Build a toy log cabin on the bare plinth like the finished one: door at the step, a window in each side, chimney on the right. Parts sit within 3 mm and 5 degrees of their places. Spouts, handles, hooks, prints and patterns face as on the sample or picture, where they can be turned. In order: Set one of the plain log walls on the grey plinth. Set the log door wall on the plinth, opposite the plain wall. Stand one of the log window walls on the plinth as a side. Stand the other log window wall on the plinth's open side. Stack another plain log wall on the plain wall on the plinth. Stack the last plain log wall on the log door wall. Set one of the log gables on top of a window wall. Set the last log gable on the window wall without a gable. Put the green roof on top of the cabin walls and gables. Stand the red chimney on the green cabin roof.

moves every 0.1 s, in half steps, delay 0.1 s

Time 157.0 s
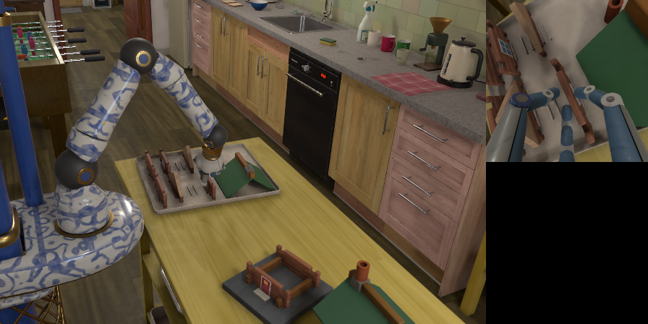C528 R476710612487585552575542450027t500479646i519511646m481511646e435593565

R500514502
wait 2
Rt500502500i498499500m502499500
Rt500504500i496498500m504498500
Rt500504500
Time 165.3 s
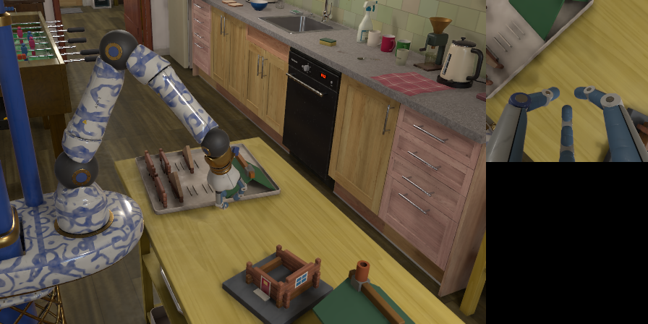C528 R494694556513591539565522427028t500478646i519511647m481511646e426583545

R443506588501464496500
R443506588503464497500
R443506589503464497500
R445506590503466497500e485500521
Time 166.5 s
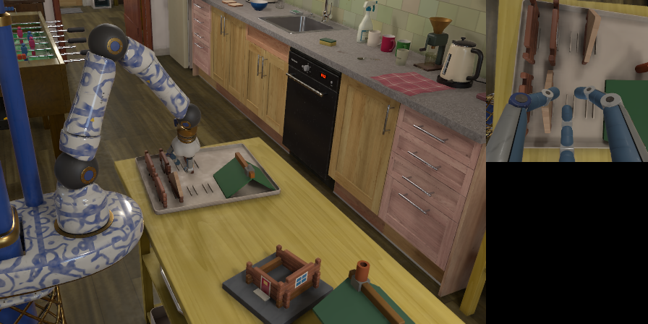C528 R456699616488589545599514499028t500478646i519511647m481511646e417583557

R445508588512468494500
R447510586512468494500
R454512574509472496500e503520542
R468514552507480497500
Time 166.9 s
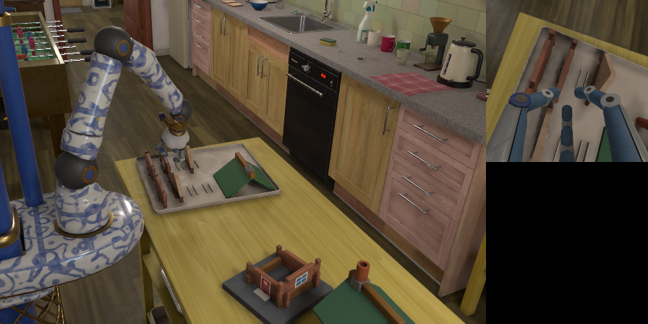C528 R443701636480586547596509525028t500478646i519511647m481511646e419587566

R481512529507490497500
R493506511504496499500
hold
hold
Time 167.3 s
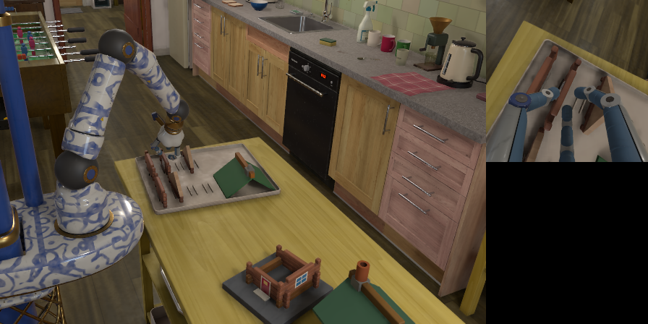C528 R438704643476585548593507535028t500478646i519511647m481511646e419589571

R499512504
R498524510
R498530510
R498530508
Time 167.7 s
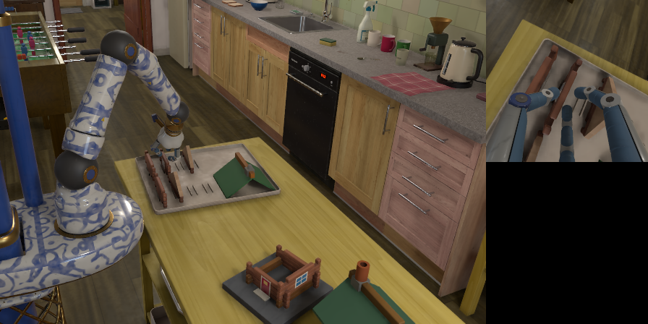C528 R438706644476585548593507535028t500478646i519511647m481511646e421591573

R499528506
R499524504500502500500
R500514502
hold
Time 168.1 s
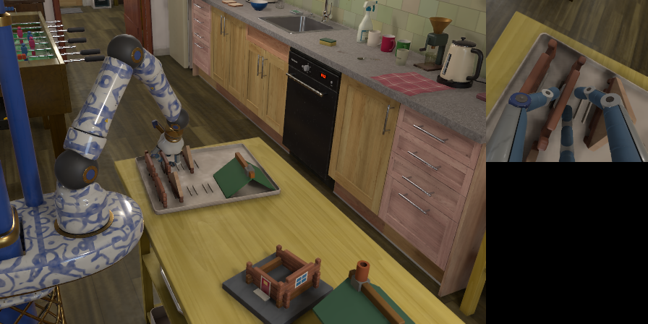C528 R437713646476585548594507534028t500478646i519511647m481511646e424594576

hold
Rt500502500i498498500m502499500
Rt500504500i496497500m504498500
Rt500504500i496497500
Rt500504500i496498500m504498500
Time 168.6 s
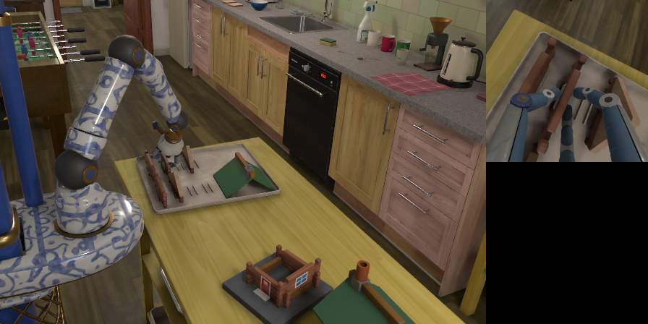C528 R437713646476585548594507534023t500480646i517509647m483510646e424594576

Rt500501499i497499498m502499499
Rt500504498i495497497m504497497
R500496500
R500478500t500505499i497497499m503497499
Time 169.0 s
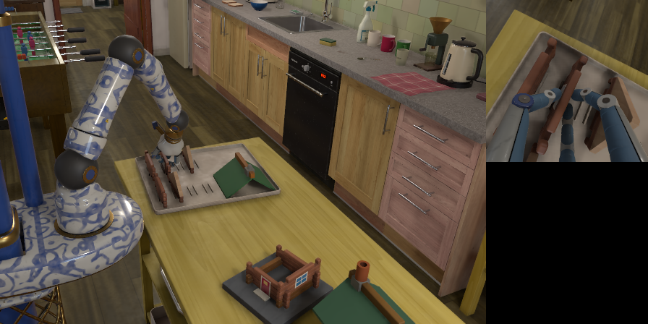C528 R437713646476585548594507534017t500482646i513508645m487509645e424594576

R500456498
R505432487500502500500
R517420471500506500500t500504498i499497499
R530430447500512502500
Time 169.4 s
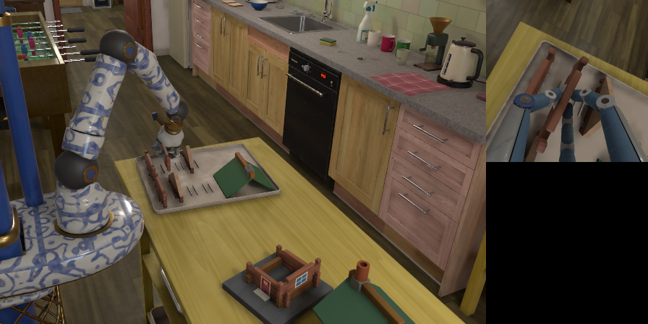C528 R438702644477585548594506533015t500482647i512508646m487508646e420590571

R541450427500516502500
R550464417500520500500
R553474412500520500500
R553480410498520500500
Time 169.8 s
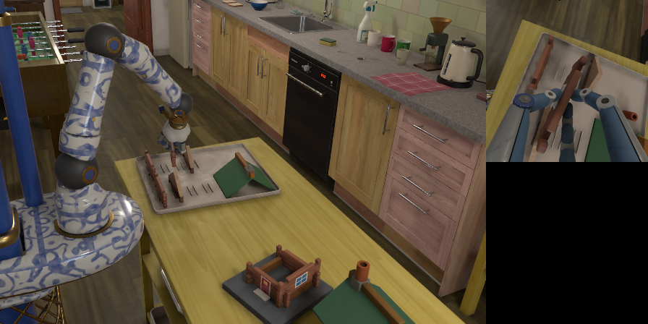C528 R448691628484584551598507520015t500482646i512508646m488508645e415582558

R553486410498520500500
R553488410500520502500t500505498i500496499m500497499
R555490410500522502500
R553494410498522500500
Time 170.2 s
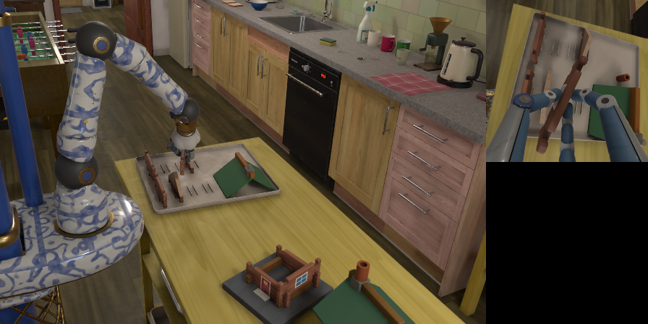C528 R460688608491584553600507505015t500482646i512507646m488508645e413579548

R553496410498520500500
R553496410498520500500
R555498410498522500500
R553498410498522500500
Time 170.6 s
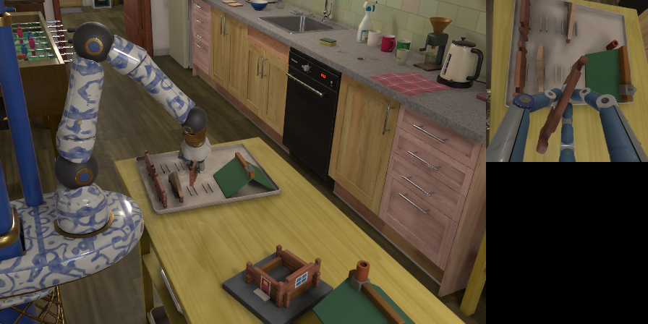C528 R472687588500584554599507489015t500482646i512507646m487508645e413579542

R555498410500522500500
R555500410500520500500
R555500410498520500500e528508502
R553500410498522500500
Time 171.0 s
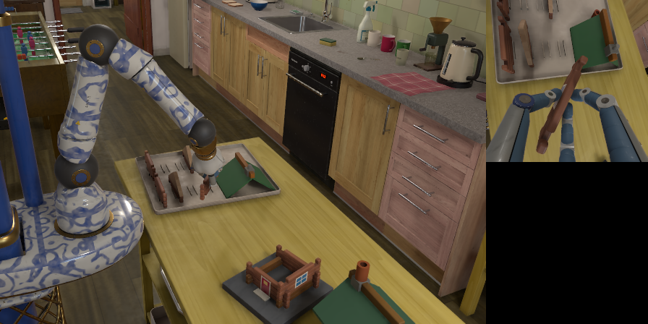C528 R484686568508584553596507473015t500482646i512507645m487508645e417579540

R553500412498522500500
R555502412498522500500
R555502412500522500500
R553502410500522500500
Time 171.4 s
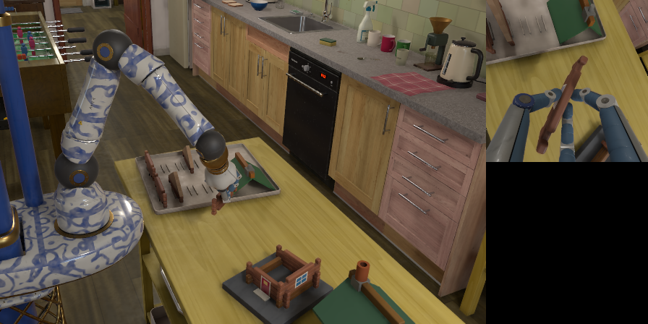C528 R496687548517585551590507458015t500482646i513507646m487508645e425582540

R553504410498520498500
R553504412498520498500
R553506412500522500500
R555508410500522500500
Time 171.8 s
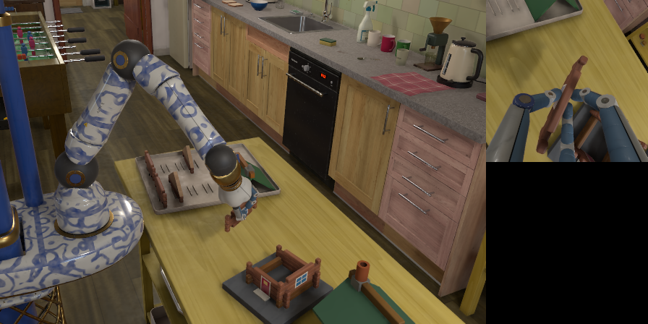C528 R508687528524585548583507444015t500482646i513507646m487508645e436587537

R555510410498522498500e554536479
R550516415498522498500
R546520422498520500500
R536526442500514500500
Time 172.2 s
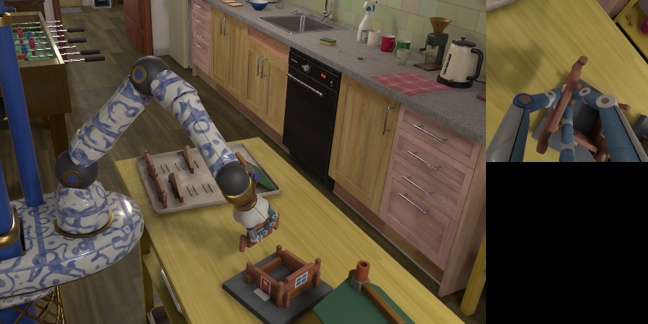C528 R520691509532585543573508432015t500482646i513507645m487508645e448595531

R522530466500508498500
R509520486498504498500
hold
hold
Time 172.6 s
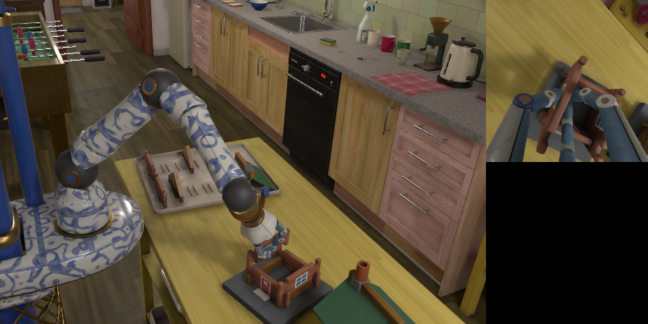C528 R524696502534585541569507428015t500482646i513507645m487508645e454601527

hold
R500508498498504500500
R500518498496506499500
R500518500
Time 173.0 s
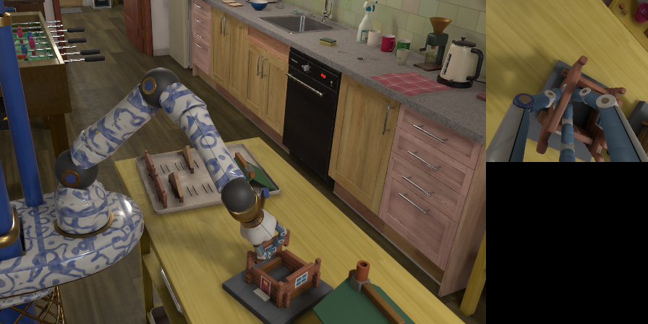C528 R524697502535585540568506427015t500482646i513507645m487508645e454601527

R500514500
R500512500
R500512500
R500514500
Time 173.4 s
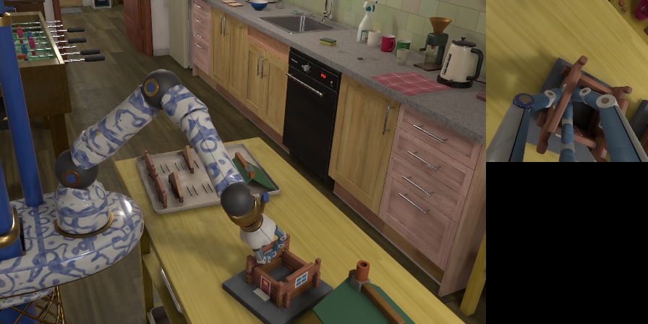C528 R524700502536585539567505426015t500482646i513507645m487508645e455602527

R498512500
R500506500
R500502500
hold
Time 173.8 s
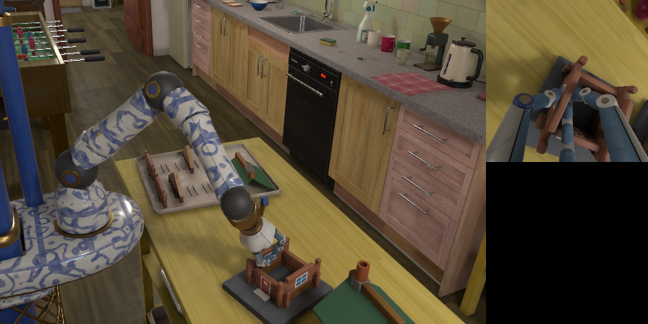C528 R524702502536585539567505426015t500482646i513507645m487508645e456603527

hold
Rt500504499i500498500m499498500
Rt500501500i500499500m500499500
Rt500499500i501500500m499500500
Ri501501500m499501500
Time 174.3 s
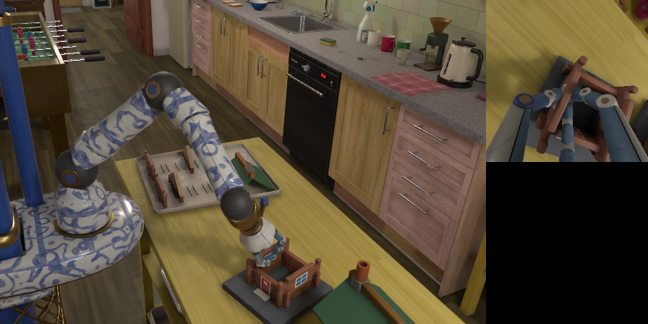C528 R524703502536585539567505426016t500482647i513508646m487508645e456603527

Rt500498500i502501500m498501500
Rt500498500i503501500m497501500
hold
Ri503502500m498501500
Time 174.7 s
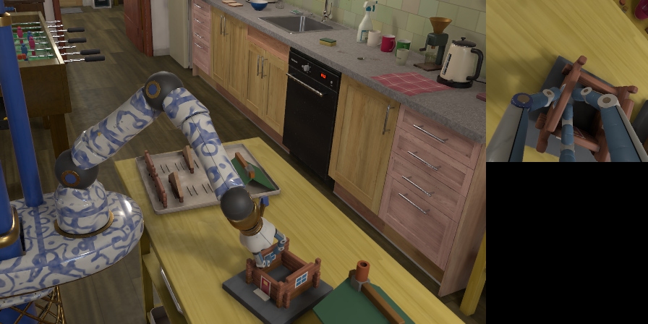C528 R524702502536585539567505426022t500479647i515509646m485509645e456603527

Ri503502501m498501501
Rm497501501
R500496500i502501501
R500476500
R497456503t500499500
R484440517496494501500m499501500
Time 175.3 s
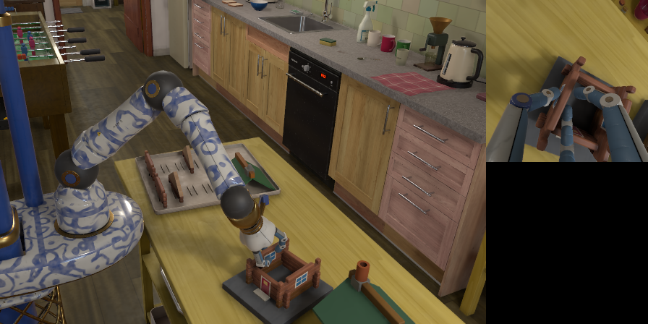C528 R524700502536585539567505426026t500479647i518511647m482510646e455602527

R469434536489488502500
R451452561485482501500e438450547
R436476576483476502500t500502500i499499500m502499500
R430492582481474504500t500504499i496498499m503498499
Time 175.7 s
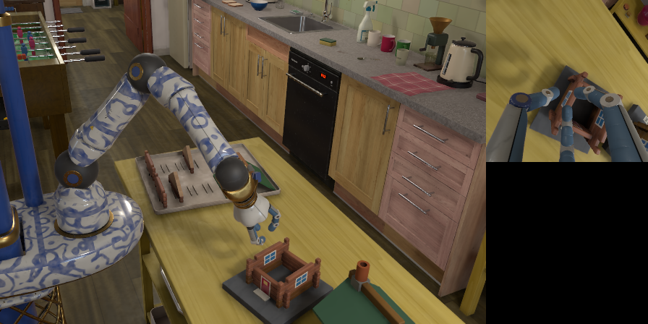C528 R518688509533588535573500431028t500478647i518511647m481511646e444592534

R429498584481472504500t500502500i499499500m501499500
R429502584483472504500m501500500
R429506584482472506500m500500501
R429508584482472506500
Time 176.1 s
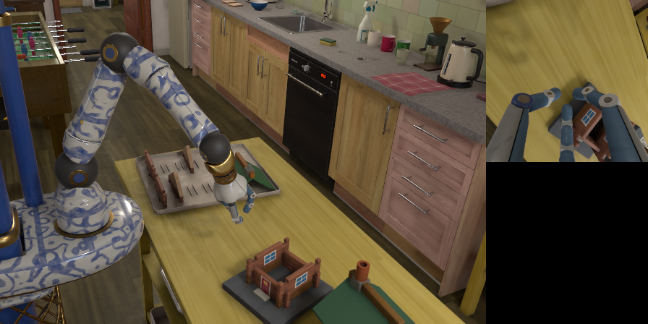C528 R502687527525593528585493448023t500480647i517509646m483510646e427583540

R430508582484470507500
R430510582484470507500
R432512581486472509500
R432512581486472509500
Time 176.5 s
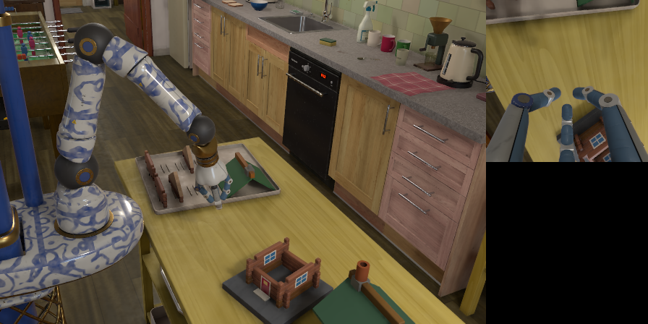C528 R487689545516597520595491469024t500480647i517509647m483510647e413578540

R430512582486470509500
R430512582488470509500
R432512581490472510500
R432514581490472510500
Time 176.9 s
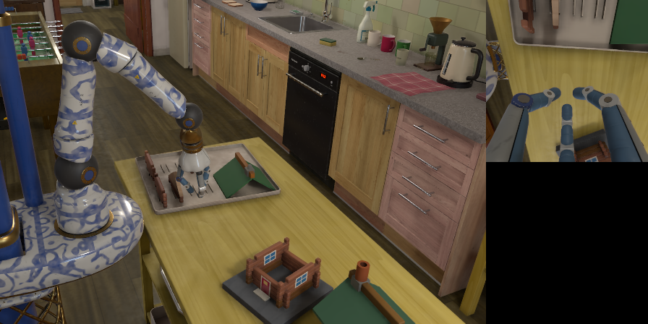C528 R471692564506599512599495491024t500480647i517509647m483510647e407577540

R430514581490472510500
R430514582491470510500
R432514581491470512500
R435516579493472513500e499510557
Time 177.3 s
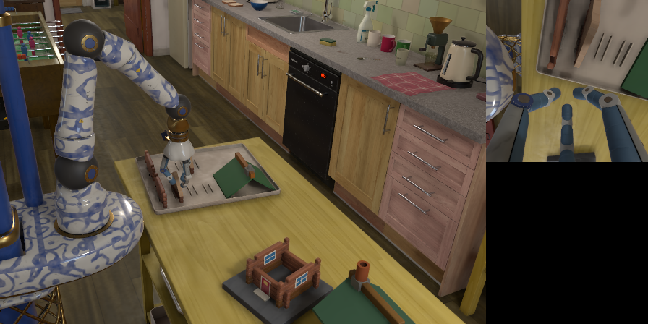C528 R456695582498600504599501513024t500480647i517509647m483510647e406578546

R438518576493474513500
R452518559496480509500
R469518538499486506500
R486512517
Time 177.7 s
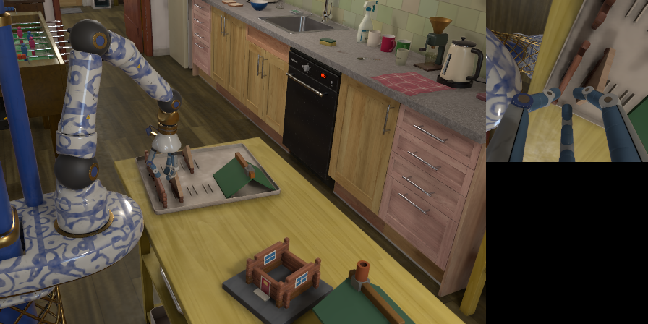C528 R442699597490599496594510532024t500480647i517509647m483510647e406581558

R497504505502498502500
hold
hold
hold
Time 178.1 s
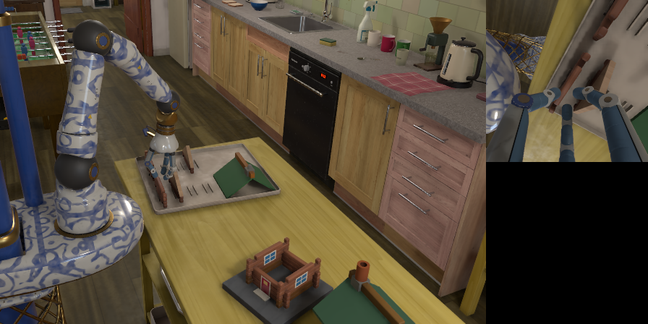C528 R440701600489599496593512535024t500480647i517509647m483510647e407582560

hold
R500514500
R500528500
R498534500
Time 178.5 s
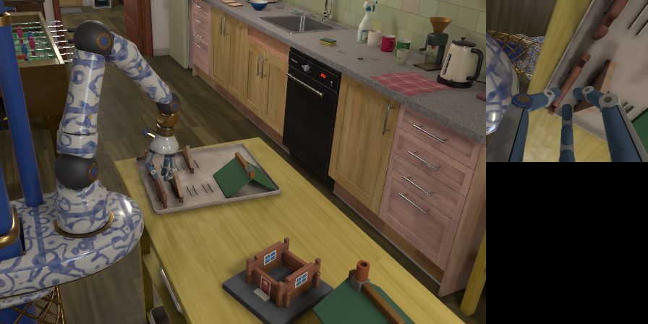C528 R440703600489599496593512535024t500480647i517509647m483510647e407582561

R498532500500502500500
R498530498
R500526500
R500514500
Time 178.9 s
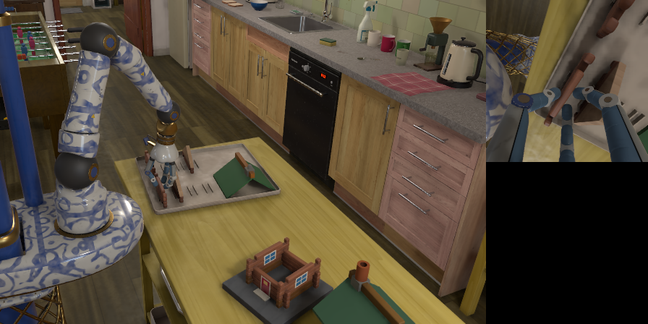C528 R440710599488599496593512534024t500480647i517509647m483510647e409584566

hold
hold
R500500500t500503500i497499500m503498500
Rt500503499i497498499m503498499
Rt500505498i494497497m506496497
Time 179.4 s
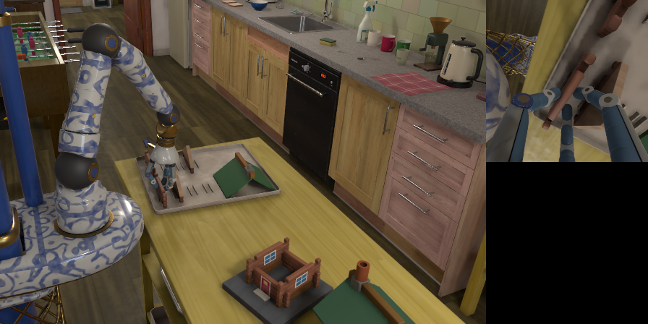C528 R440711599489599496593512534023t500480647i517509647m483510647e410585567

Rt500505498i495497497m506497497
R500496500t500505498i495497498m505497498
R500478500
R503458497
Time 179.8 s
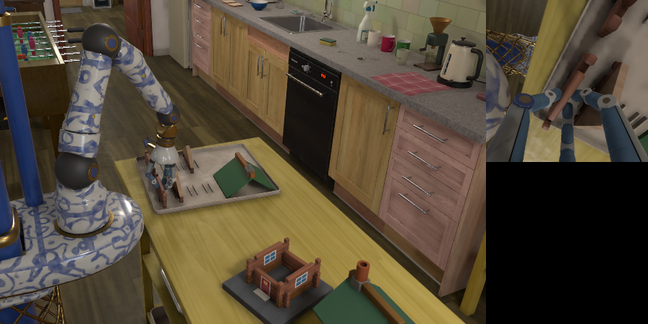C528 R440711599489599496593512534015t500483646i512508645m488508645e410585567

R516438485500498500500m502497499
R529426472500496500500
R547430457500494500500
R560442446500494500500
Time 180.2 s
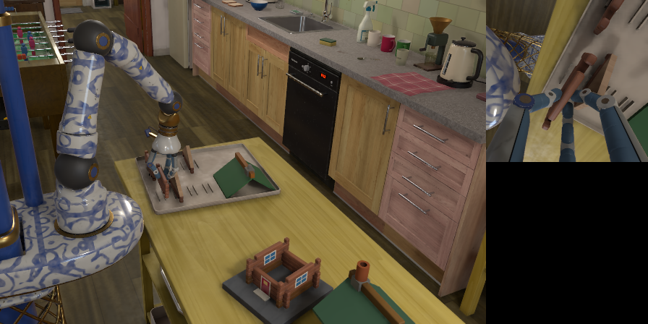C528 R443699596489599496593512535014t500483646i511508645m489508645e407581557

R567456439498494500500
R571466432498492500500
R573472432500492500500
R573478433500492500500
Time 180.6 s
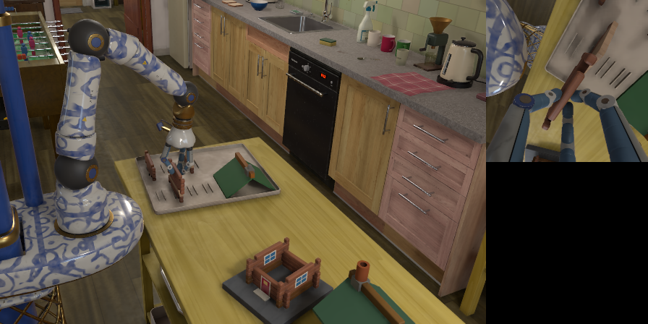C528 R458688583489599496591512540014t500483646i511508645m489508645e408579549

R575482431498492498500
R575484431498492498500
R575488431498492498500
R577490431500492498500
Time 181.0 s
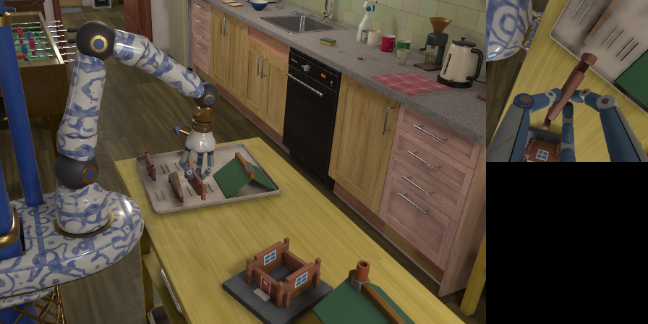C528 R474683568489599495588511546014t500483646i511508645m489508645e413580549

R575492431500492500500
R575492431498492498500
R575494431498492498500e551522512
R575494431500492498500e557528509
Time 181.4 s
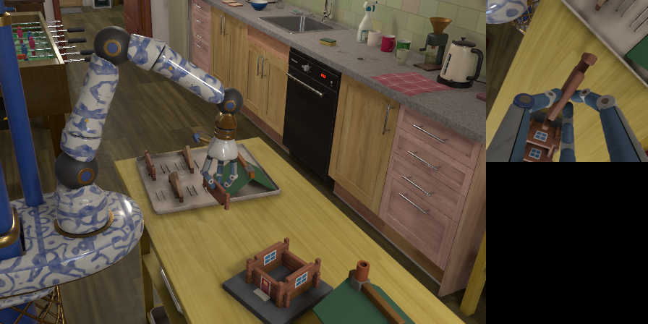C528 R491682552490599495585511551014t500483646i511508645m489508645e424583551

R577496431500492498500
R576496429498492498500
R576496429498492498500
R576498429500492498500
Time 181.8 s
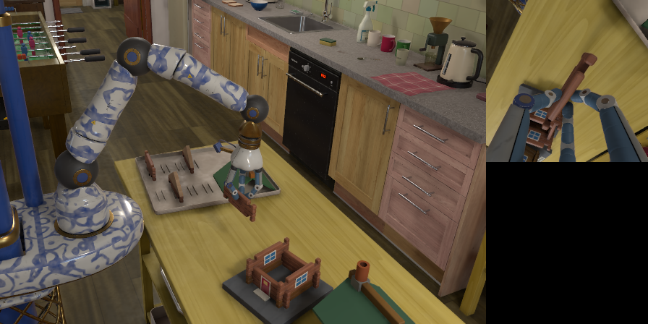C528 R507681537490599494582511556014t500483646i511508645m489508645e437590551

R575500431500492498500
R575502431499492496500
R575504431499492496500
R575506431500492498500
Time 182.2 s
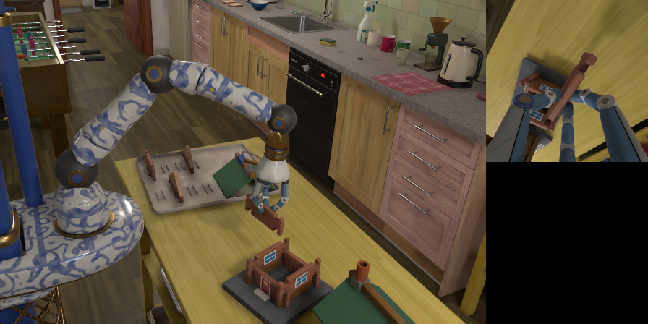C528 R524681521491599494578511561014t500483646i511508645m489508645e452600545

R573510433500492498500
R570518438500494498500
R549526456498496498500
R529530474498496498500
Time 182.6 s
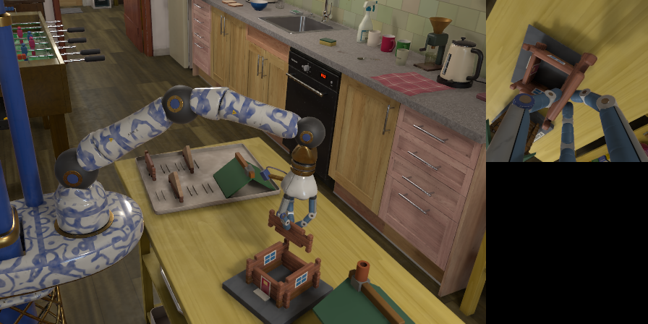C528 R540683506492599494575510566014t500483646i511508645m489508645e467616533

R512518491
R504506499500500498500
hold
R500498502
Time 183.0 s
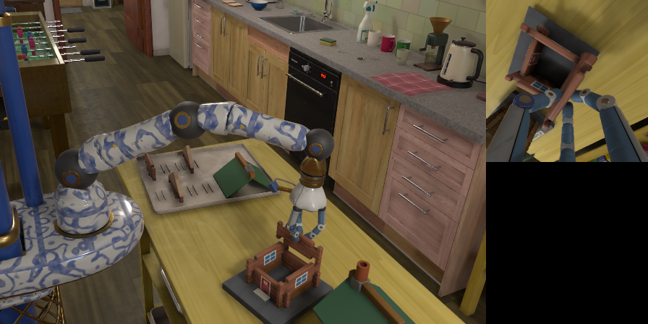C528 R544688503492600494574510567014t500483646i511508645m489508645e470622530

R500500500
R502506500501500496500
R503514503503500495500
R502516502503500497500
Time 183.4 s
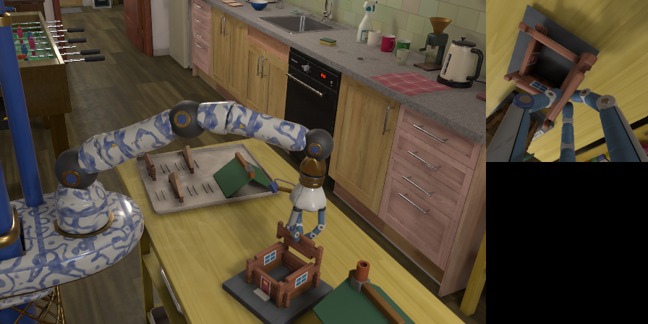C528 R544688503494600494574509567014t500483646i511508645m489508645e470621530

R500514500
R500512502
R500514502
R500514500
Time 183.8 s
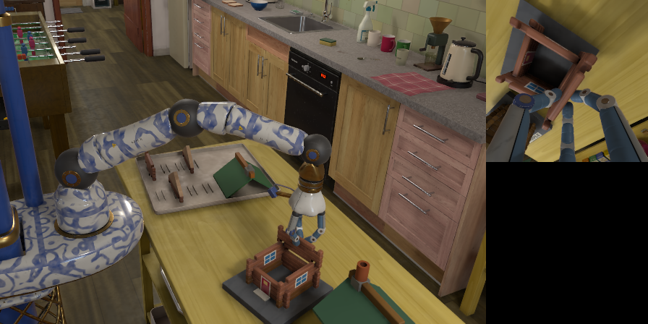C528 R544691503495600495574507567014t500483646i511508645m489508645e470621530

R500512498
R500506500
hold
hold
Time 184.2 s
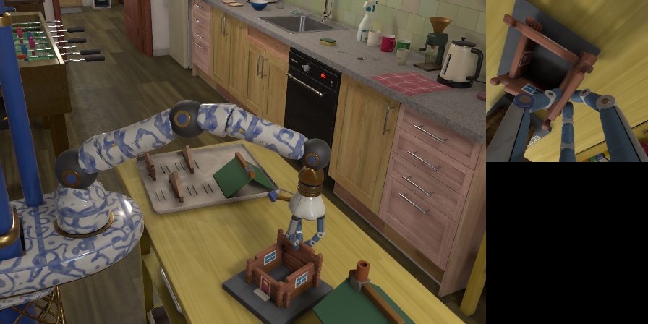C528 R544694503495600495574507567014t500483646i511508645m489508645e470621531

hold
R498502498502500498500
R498502498504500499500
Rt500502499i501499500m499499500
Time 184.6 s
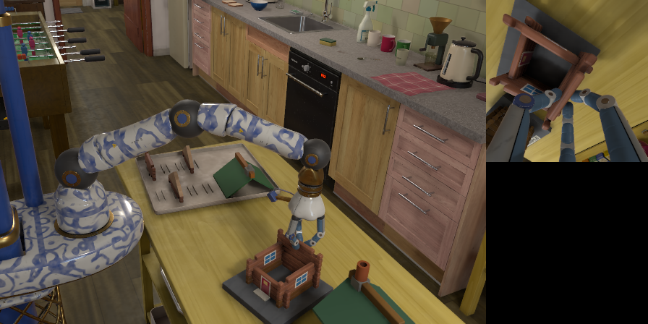C528 R544694503496600496574506567014t500483646i511508645m489508645e470621530

R500500500t500498500i505501501m495501501
R500500500t500496500i508503501m492503501
Rt500496500i508503501
Rm495502501
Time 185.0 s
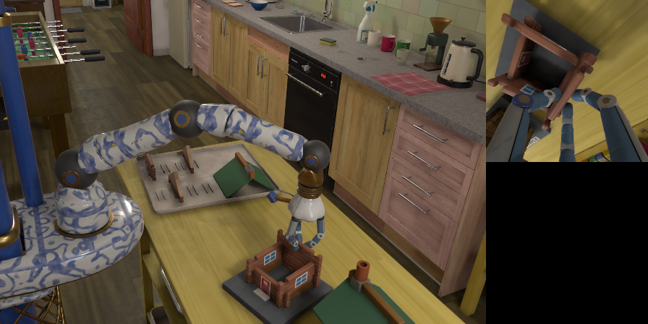C528 R544694503496600497574505567020t500481646i515509646m485509646e470621530

R500496500
R498478502i500500501
R492462508502502500500
R470460534504504501500e475456529
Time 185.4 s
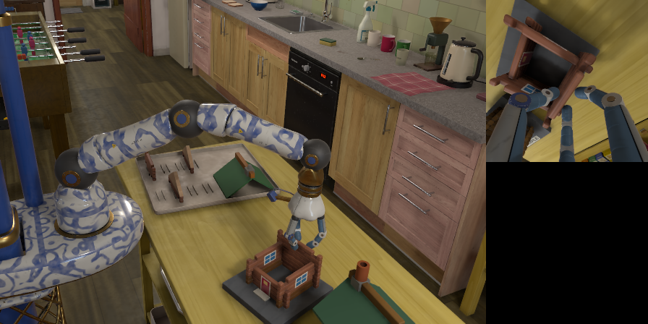C528 R544693503496600497574505567029t500478646i520511646m481511647e469621530

R447470562508506502500
R433480577507506504500
R429492578509506506500i500500499
R430498581509506506500
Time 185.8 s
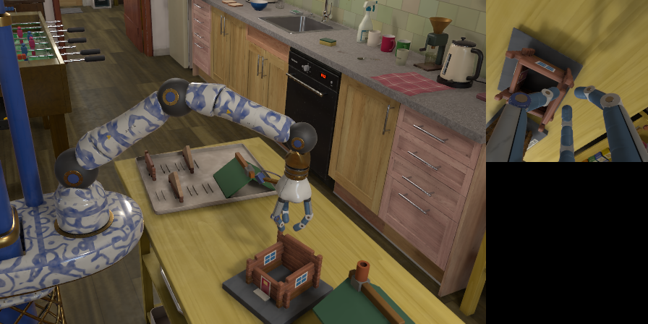C528 R534686515495600501576503564028t500478646i519511647m481511647e461608538

R430500582509506506500
R428504580509508506500
R429506578509508506500
R430506581509506506500e450466523
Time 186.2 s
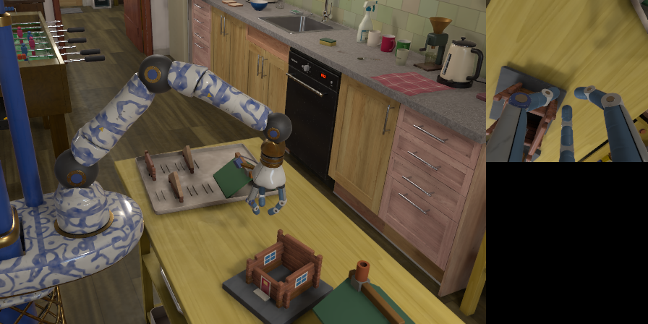C528 R519686532492599508580501560028t500478646i519511646m481511647e449596545

R430506581509506506500e452470522
R431508579509508506500e453474516
R431508579509508506500
R430508581509506506500
